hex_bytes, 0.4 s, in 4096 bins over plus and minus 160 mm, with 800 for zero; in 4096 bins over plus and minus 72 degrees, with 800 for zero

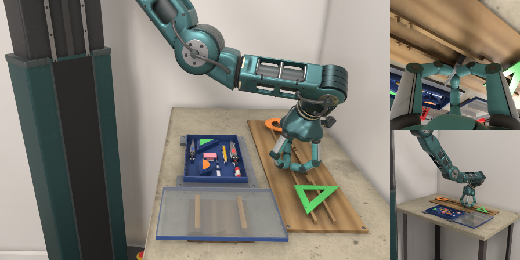R 230 418 712, -16 99 0, -3 0 -100, 8, tips 0 -14 135, 10 6 135, -9 5 134. Base. Camera 427, 1 41 91, 100 -2 0

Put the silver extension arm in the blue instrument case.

7EE80178A800800800FFF8008117F97EF7F98017FF7F780C800800800
